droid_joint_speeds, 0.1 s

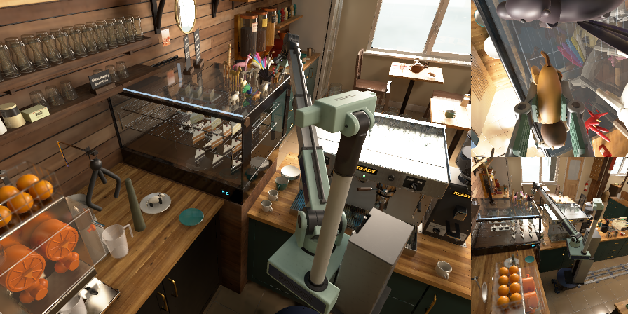R joints 45 120 278 288 16 -112 -132, 741 -608 593, 26 9 -96, 96 5 26, 22. Torso joints 714. Base. Camera -276 872 1204, 56 -61 -56, -74 -68 0

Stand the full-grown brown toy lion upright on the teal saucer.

[0.00, 0.07, 0.020, 0.020, 0.01, -0.07, 0.02, 1.00, 0.000, 0.000, 0.000, 0.00]
